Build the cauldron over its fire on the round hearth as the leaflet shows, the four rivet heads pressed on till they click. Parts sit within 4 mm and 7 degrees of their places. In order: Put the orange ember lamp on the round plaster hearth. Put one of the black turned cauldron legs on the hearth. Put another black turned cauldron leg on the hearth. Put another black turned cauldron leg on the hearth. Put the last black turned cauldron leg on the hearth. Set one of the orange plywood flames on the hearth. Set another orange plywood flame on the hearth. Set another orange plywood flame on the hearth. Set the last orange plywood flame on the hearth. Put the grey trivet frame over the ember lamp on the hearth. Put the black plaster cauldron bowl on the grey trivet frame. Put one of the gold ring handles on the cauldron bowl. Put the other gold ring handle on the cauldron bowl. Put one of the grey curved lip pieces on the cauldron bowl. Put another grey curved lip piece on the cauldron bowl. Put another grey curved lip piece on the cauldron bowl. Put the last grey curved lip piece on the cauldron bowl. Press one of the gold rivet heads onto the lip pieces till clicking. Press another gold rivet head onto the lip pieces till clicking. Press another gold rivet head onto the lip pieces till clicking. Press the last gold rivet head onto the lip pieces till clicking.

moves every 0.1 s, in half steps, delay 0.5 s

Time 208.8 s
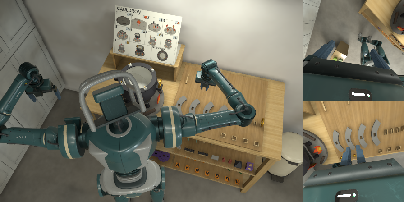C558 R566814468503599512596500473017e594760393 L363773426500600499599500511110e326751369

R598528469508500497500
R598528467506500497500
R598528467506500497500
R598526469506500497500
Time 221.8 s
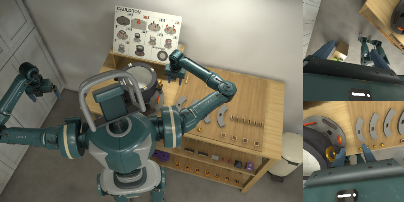C558 R523813477500600501596500473050e579763428 L363773426500600499599500511110e326751369

R514598497
R510584497
R506564497
R504544498
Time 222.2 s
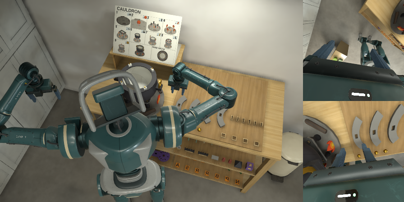C558 R527836475500600499596500473050e581770424 L363773426500600499599500511110e326751369

R500526498
R498512500500498500500
hold
hold
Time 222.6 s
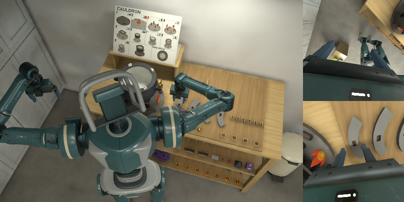C558 R530856475500600499596500472050e580777424 L363773426500600499599500511110e326751369

hold
hold
R500506500500502500500
R500512500500502502500
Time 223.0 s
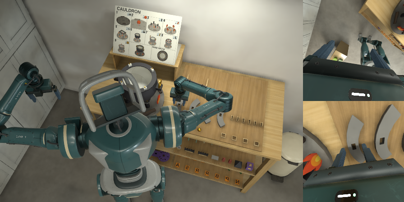C558 R530861474500600499596500473050e579779424 L363773426500600499599500511110e326751369

R500518500
R500522500
R500520500
R500516500
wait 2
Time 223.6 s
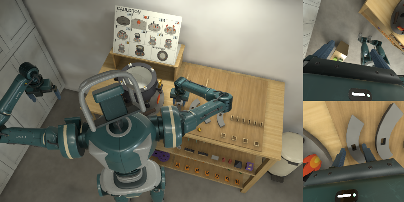C558 R530863474499600499596501472050e578780424 L363773426500600499599500511110e326751369

R500500500500500500460
R500500500500500500460
R500500500500500500460
R500500500500500500463
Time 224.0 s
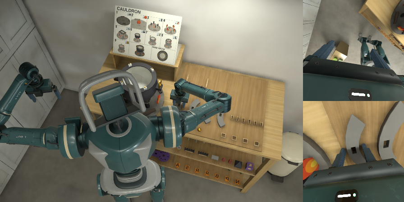C558 R530867474499600499596501472050e578782425 L363773426500600499599500511110e326751369

hold
hold
hold
hold
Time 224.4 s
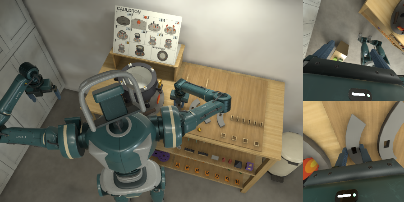C558 R530867474499600499596501472037e577782425 L363773426500600499599500511110e326751369

R500488500
R500472500e508480499
R496446500
R492424501
R488410501
R484400501500498500500
R482398502500496500500
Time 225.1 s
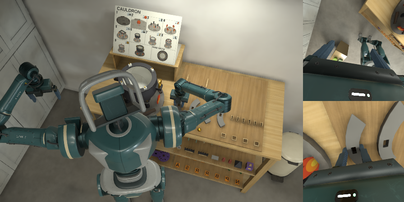C558 R530865474499600499596501472036e578781425 L363773426500600499599500511110e326751369

R480398502
R480398502498498500500
R478398502498496500500
R476402500500494500500e490468519
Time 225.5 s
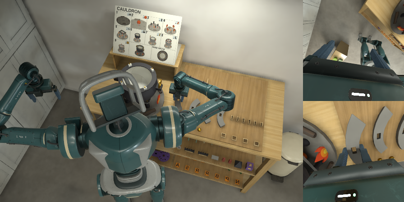C558 R528848474499600500596501473036e580775424 L363773426500600499599500511110e326751369

R472402500500494500500e486466523
R462404501500492500500e477470532
R450410502498488500500
R436420504498484500500
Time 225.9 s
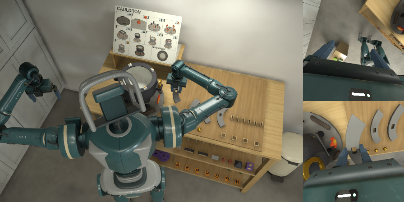C558 R524825475499600499597501475036e581769425 L363773426500600499599500511110e326751369

R424434503500478500500
R412448504502474500500e436462554
R404466502500470500500e432458550
R398482503500468502500e426474549
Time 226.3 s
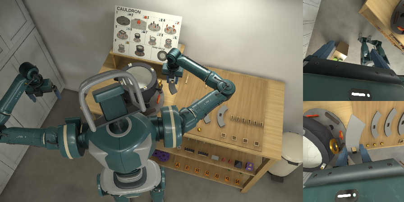C558 R516804475499600500598501481036e577763430 L363773426500600499599500511110e326751369

R396494503500466502500e418488547
R396504503502466500500e417494541
R396512503502468500500e415500535
R396514503500470500500e410500530
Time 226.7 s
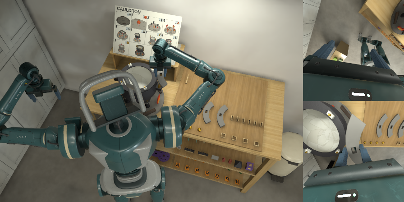C558 R499790476500600499600500499036e566756442 L363773426500600499599500511110e326751369

R398516503500470500500
R402520502502474502500
R410526502502480502500
R432534502500488500500
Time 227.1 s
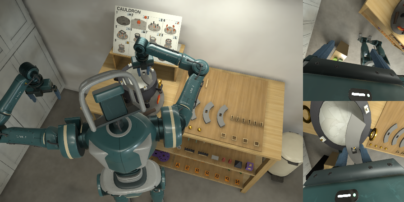C558 R476790476500600499597500525036e548752452 L363773426500600499599500511110e326751369

R456538502500494500500
R480534500502496502500
R494524501
R500512500500500500500
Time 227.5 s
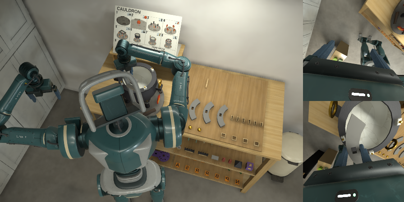C558 R454794477500600499590501544036e527753458 L363773426500600499599500511110e326751369

hold
hold
hold
hold
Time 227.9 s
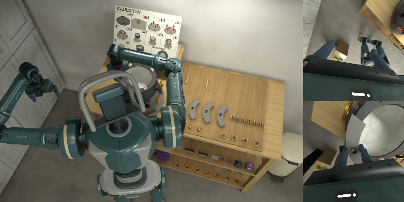C558 R445801477500600500587501549036e517756459 L363773426500600499599500511110e326751369

R502502500
R502504500
R502508500498500500500
R502510500
R500512500
R500510500
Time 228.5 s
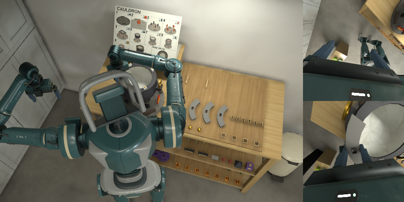C558 R445802477500600499587501549036e517757459 L363773426500600499599500511110e326751369

R500510498
R500510498
R500512500
R500512500
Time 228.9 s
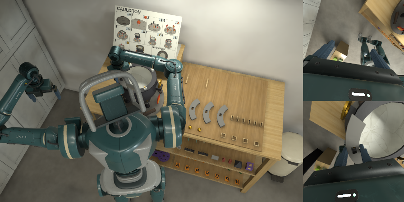C558 R445804477500600498587501549036e518758459 L363773426500600499599500511110e326751369

R500510500
R500510500
R500510500
R500510500
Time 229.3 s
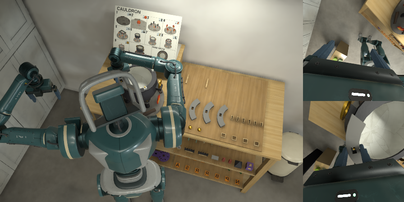C558 R445807477500600499587501549036e518760459 L363773426500600499599500511110e326751369

R500508500
hold
hold
R500502500500500500514
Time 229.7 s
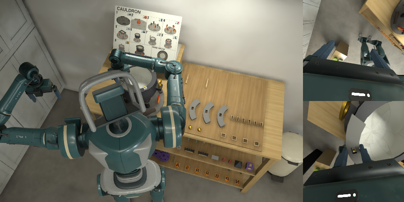C558 R445809477500600498587501549036e518761459 L363773426500600499599500511110e326751369

hold
hold
hold
hold
hold
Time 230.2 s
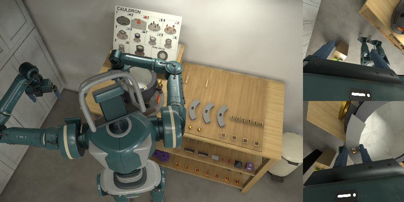C558 R445810477500600499587501549036e518762459 L363773426500600499599500511110e326751369

R500488500
R502474500
R502456500
R508444501
R530450503500504500500
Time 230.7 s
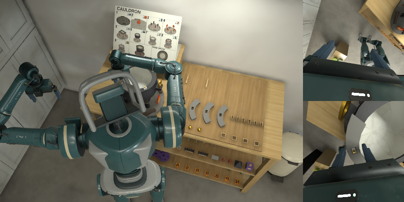C558 R445810477500600499587501549050e518762459 L363773426500600499599500511110e326751369

R559462507500508500500
R583474509498514500500
R597482508498518500500e587492486
R601490505500520500500e591496480
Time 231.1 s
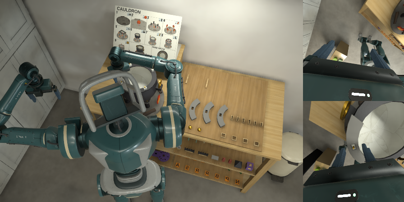C558 R446803477500600499587501549050e518759459 L363773426500600499599500511110e326751369

R605492503500522500500e590500474
R604494501500524500500e591502466
R604496499500524500500
R602504497498526498500
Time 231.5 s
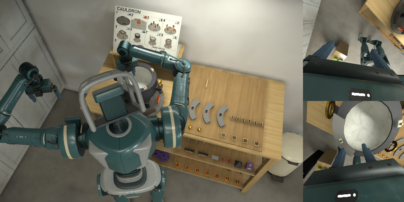C558 R460796478499600499591501542050e528756458 L363773426500600499599500511110e326751369

R602510495498528498500
R600520493500526500500
R598530492500526500500
R593542490498524498500
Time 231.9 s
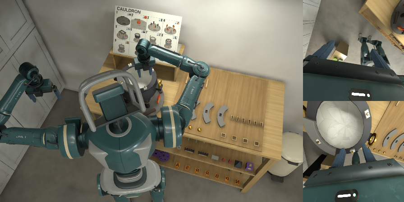C558 R483794479499600499597501525050e549755452 L363774426500600499599500511110e326751369

R589554488498522498500
R579564489500520500500
R575572487500518500500
R567578488500514498500e536512447
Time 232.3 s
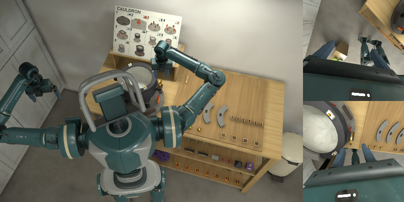C558 R506797477498600499600502505050e567758441 L363773426501600499599500511110e326751369

R559584489500512498500e526510456
R553588487500510500500e523508460
R551590488502510500500e517514464
R549588490502508500500e514514471
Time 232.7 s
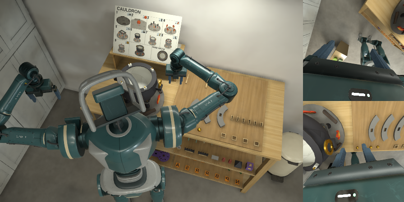C558 R524810475498600499599501488050e579763427 L363773426501600499599500511110e326751369

R549590488500506500500
R547590488500506500500
R539586489500506500500
R527576492
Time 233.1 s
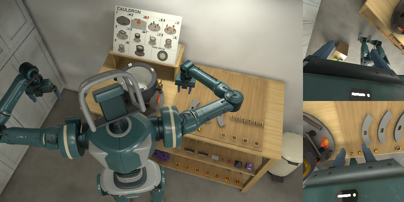C558 R537829472499600499598501480050e586765417 L363774426500600499599500511110e326751369

R517564492502502498500
R508542497
R502524500
R500512498
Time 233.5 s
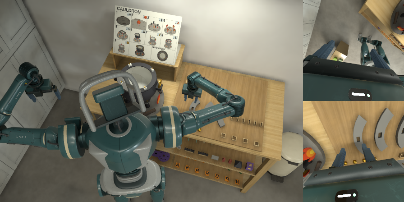C558 R547849469498600499597501474050e588769412 L363773426500600499599500511110e326751369

hold
hold
hold
hold
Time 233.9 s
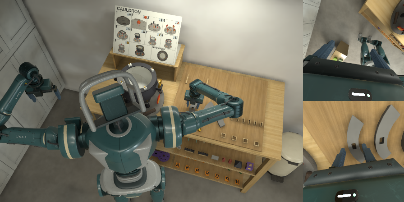C558 R551861469499600499596501473050e587772412 L363773426500600499599500511110e326751369

R500506502500500502500
R500512502
R500518500
R498520498
R498518498
R500514500
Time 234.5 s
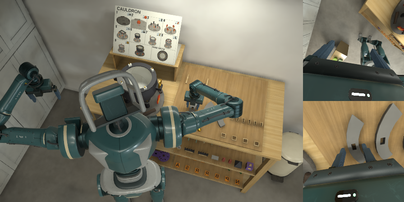C558 R551862468499600499596501473050e587772412 L363773426500600499599500511110e326751369

hold
hold
R500500500500500500460
R500500500500500500460
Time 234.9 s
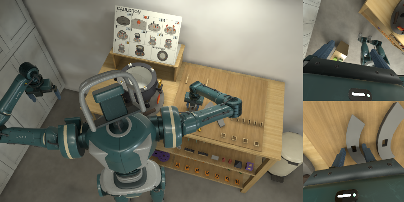C558 R551865468498600499596502473050e586774413 L363773426500600499599500511110e326751369

R500500500500500500460
R500500500500500500463
hold
hold
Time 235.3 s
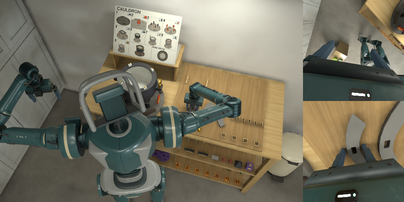C558 R551867468498600499596502473050e586775414 L363773426500600499599500511110e326751369

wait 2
R500486500
R498470502
R493446507500502500500
R481426510500504500500
R469412515500506500500
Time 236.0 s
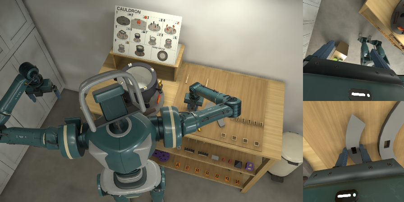C558 R551867468498600499596501473036e586775414 L363773426500600499599500511110e326751369

R461408517498506500500
R456406520498506500500e492480523
R452408522500508500500
R450408522500510500500
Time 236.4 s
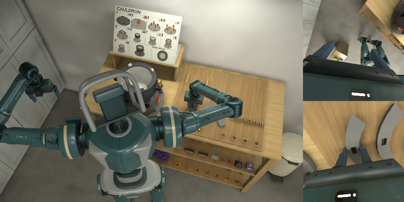C558 R550861469498600500596502472036e587772412 L363773426500600499599500511110e326751369

R450408524500512500500
R450410524500512500500
R446412525500512500500
R442416527498514500500
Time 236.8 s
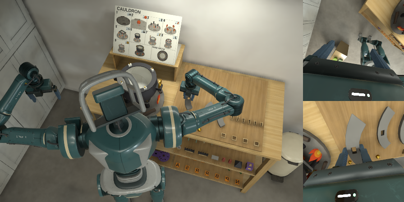C558 R542841473498600499595501468036e587768414 L363773426500600499599500511110e326751369

R436420530498516500500e457472558
R429428532500518500500
R423438535502520500500
R415448537500524500500
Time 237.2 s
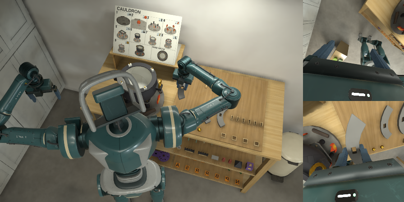C558 R531820478499600500592501460036e583765422 L363773426500600499599500511110e326751369

R411460540500526500500
R407472542502526500500
R405482542502526500500
R405490542500526500500e409482540
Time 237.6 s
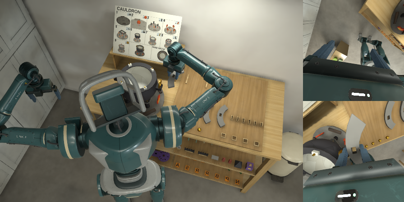C558 R517803484499600499586500449036e573760435 L363773426500600499599500511110e326751369

R403500542500526500500
R403504544502524500500
R403506544502522500500
R407512542502520500500
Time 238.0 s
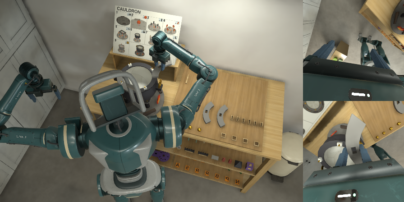C558 R498793493499600499575500434036e556756449 L363773426500600499599500511110e326751369

R415520537502516500500
R434532530502510502500
R458538522502506502500
R481534512502502500500
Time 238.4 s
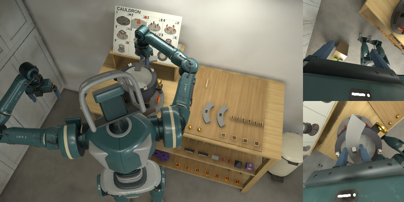C558 R476792503499600498560499420036e533753457 L363773426500600499599500511110e326751369

R496526504
hold
R502504500
R500500500
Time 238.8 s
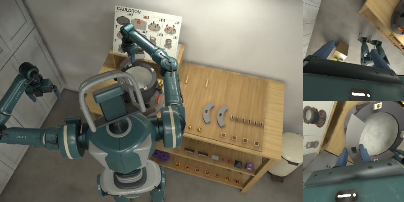C558 R458797510499600499550499413036e510754458 L363773426500600499599500511110e326751369

hold
hold
hold
R498504498
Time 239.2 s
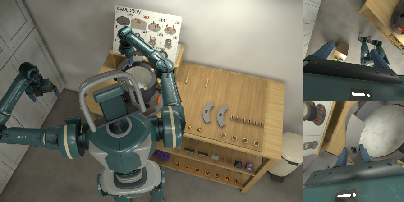C558 R455802512499600499549500413036e507756458 L363773426500600499599500511110e326751369

R498508496500498502500
R498510496
R500510498
R500512500
R500512500
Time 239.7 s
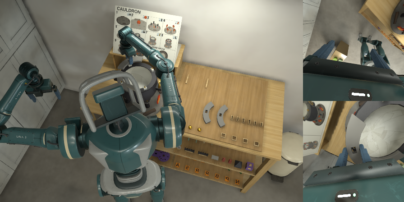C558 R455802512499600499549500413036e507756458 L363773426500600499599500511110e326751369

R500512500
R500510500
R500510500
R500510500
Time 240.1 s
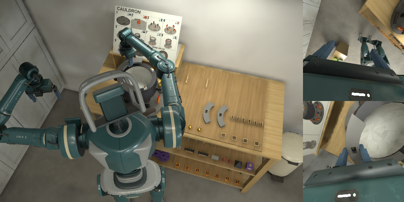C558 R455805511498600499550500413036e508758458 L363773426500600499599500511110e326751369

R500512500
R500512500
R500510500
R500508500
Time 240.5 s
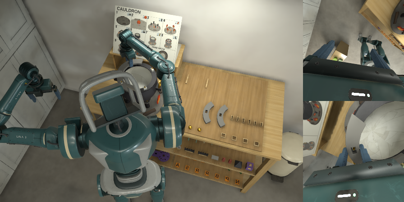C558 R455807511498600499550500413036e508759459 L363773426500600499599500511110e326751369

R500506500
hold
hold
R500500500500500500500
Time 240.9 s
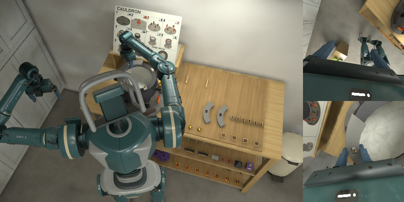C558 R455810511498600499550500413036e508761459 L363773426500600499599500511110e326751369

hold
hold
hold
R500500500500500500514
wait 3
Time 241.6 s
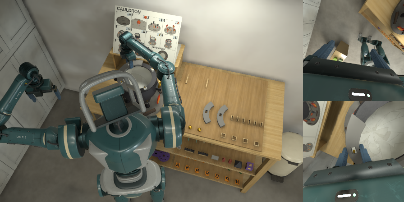C558 R455810511498600500550500413036e508761459 L363773426500600499599500511110e326751369

hold
hold
R500488500
R500474500
R504456498
